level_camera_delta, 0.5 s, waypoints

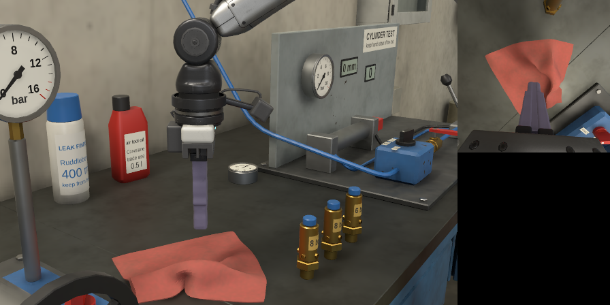R -39 285 651, 0 100 0, -1 0 -100, 0. Camera 361, 0 28 96, 100 0 0

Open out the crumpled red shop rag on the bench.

R510545585500494500500
